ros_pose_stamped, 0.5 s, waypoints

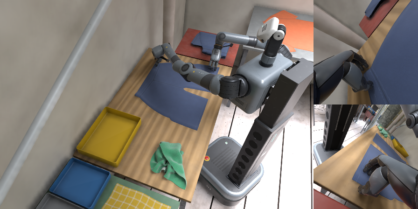R 486 -202 17, 0 1 -100, -48 88 1, 44, tips 17 16 123, 26 77 125, 6 77 125, -15 77 121. L 796 106 18, 23 12 -97, -55 84 -3, 44, tips 16 -17 124, 26 -77 125, 6 -77 124, -15 -77 121. Base. Camera -376 1041 1234, 52 -41 -75, -62 -78 0
right_pose: {position: {x: 0.4862, y: -0.2017, z: 0.0171}, orientation: {x: -0.246, y: 0.969, z: 0.006, w: 0.004}}
right_gripper: {position: 0.0437}
right_thumb: {thumb_x: 0.0172, thumb_y: 0.0164, thumb_z: 0.1232}
right_index: {index_x: 0.0262, index_y: 0.0765, index_z: 0.1246}
right_middle: {middle_x: 0.0056, middle_y: 0.0767, middle_z: 0.1246}
right_ring: {ring_x: -0.0153, ring_y: 0.0770, ring_z: 0.1212}
left_pose: {position: {x: 0.7963, y: 0.1056, z: 0.0181}, orientation: {x: -0.285, y: 0.950, z: 0.022, w: 0.130}}
left_gripper: {position: 0.0436}
left_thumb: {thumb_x: 0.0165, thumb_y: -0.0165, thumb_z: 0.1236}
left_index: {index_x: 0.0263, index_y: -0.0767, index_z: 0.1246}
left_middle: {middle_x: 0.0056, middle_y: -0.0766, middle_z: 0.1243}
left_ring: {ring_x: -0.0153, ring_y: -0.0773, ring_z: 0.1211}
base: {forward: 0.0000, left: 0.0000, turn_left: 0.000}

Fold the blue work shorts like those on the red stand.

right_pose: {position: {x: 0.4852, y: -0.1990, z: 0.0140}, orientation: {x: -0.246, y: 0.969, z: 0.003, w: 0.003}}
right_gripper: {position: 0.0309}
right_thumb: {thumb_x: 0.0172, thumb_y: 0.0229, thumb_z: 0.1232}
right_index: {index_x: 0.0260, index_y: 0.0693, index_z: 0.1246}
right_middle: {middle_x: 0.0056, middle_y: 0.0693, middle_z: 0.1245}
right_ring: {ring_x: -0.0150, ring_y: 0.0685, ring_z: 0.1212}
left_pose: {position: {x: 0.7942, y: 0.1100, z: 0.0129}, orientation: {x: -0.285, y: 0.950, z: 0.020, w: 0.128}}
left_gripper: {position: 0.0309}
left_thumb: {thumb_x: 0.0171, thumb_y: -0.0231, thumb_z: 0.1236}
left_index: {index_x: 0.0260, index_y: -0.0693, index_z: 0.1246}
left_middle: {middle_x: 0.0056, middle_y: -0.0695, middle_z: 0.1243}
left_ring: {ring_x: -0.0150, ring_y: -0.0689, ring_z: 0.1212}
base: {forward: 0.0002, left: 0.0000, turn_left: 0.000}
